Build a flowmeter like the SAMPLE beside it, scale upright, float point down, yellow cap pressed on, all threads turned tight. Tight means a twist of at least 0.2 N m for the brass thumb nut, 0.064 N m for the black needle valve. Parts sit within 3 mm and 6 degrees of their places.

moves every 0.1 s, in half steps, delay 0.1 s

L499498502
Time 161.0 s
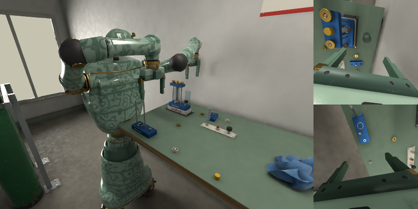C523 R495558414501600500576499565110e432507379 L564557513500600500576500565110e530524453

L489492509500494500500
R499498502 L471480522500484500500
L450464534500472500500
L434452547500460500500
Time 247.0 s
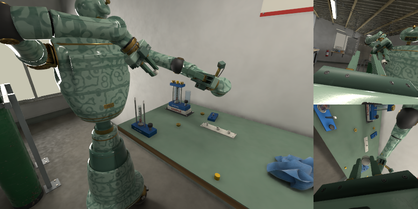C523 R497530413560576525543443571025e406485357 L528524395416459464461500592035e533531472

R441578581453446541500
R449590569459442543500
R458602551466442547500
R467606535473446544500
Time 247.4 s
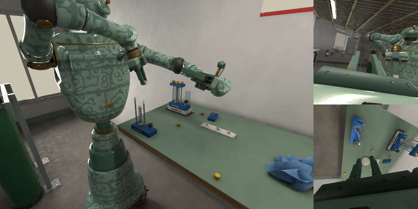C523 R484548431525596511518485597025e422477374 L528524395416459464461500592035e533531472

R478594522484464528500
R491572510492484512500
R496550502498494503500
R497532501
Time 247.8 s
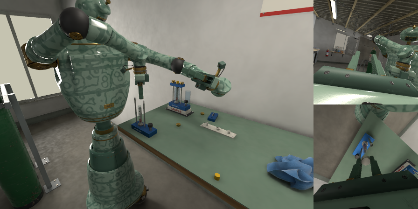C523 R479568436500600500492500600025e435485386 L529524395416459464461500592035e533531472

R500514500
hold
hold
hold
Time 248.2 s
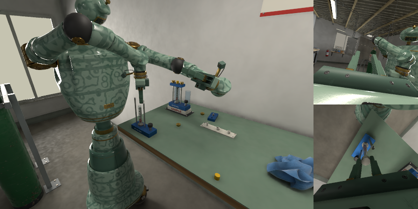C523 R479573436500600500491500600025e436488387 L528524395416459464461500592035e533531472

R493502500
R487506498
R486508496
R488508497
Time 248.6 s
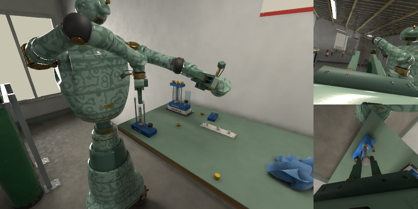C523 R477574436500600500491500600025e436488386 L528524395416459464461500592035e533531472

R492508497
R498510499
R499512502
R499512502
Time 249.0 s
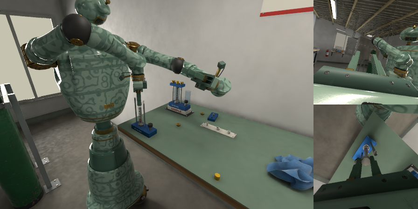C523 R476576435500600500491500600025e435489385 L528524395416459464461500592035e533531472

R499512502
R500512500
hold
hold
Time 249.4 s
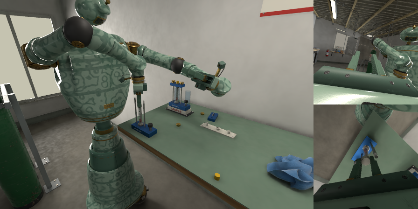C523 R476579435500600500491500600025e436491385 L528524395416459464461500592035e533531472

R497500501
hold
hold
R500498500500500500510 L504498529509506494500e515480524
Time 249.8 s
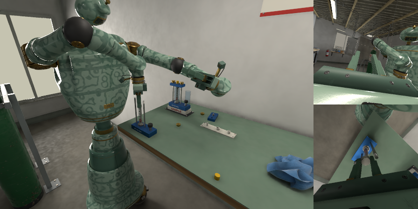C523 R476579435500600500491500600025e436491385 L528524395416459464461500592035e533531472

R500496500500500500506 L511498563519512486504
R499480502 L518502592534518477500
R497464498 L519508612549522470506
R490462476500504500500 L521514620558522464500
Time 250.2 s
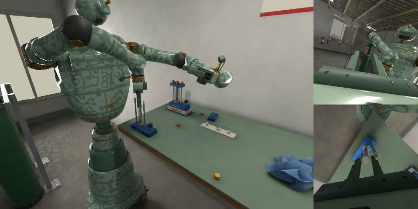C523 R476576435500600500491500600031e436490385 L532525410409477466469485594043e537525482

R481470449500510500500 L522522621563520460503
R473488419500516500500 L525528620565516457500e505442571
R466506400500522500500 L527530622566510455503e501442570
R463522393500524500500 L527534622565504454500e494450573
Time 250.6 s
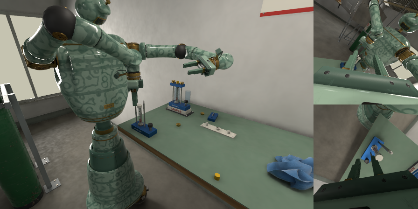C523 R471572421501600500500500600031e428485376 L537530437405519476470451581049e540512500

R463534393500524500500 L528536623563500453503
R464542396499524502500 L531540622562494450500
R464548399499524502500 L532544621561490449504
R464548399500524500500 L535546620557486447500
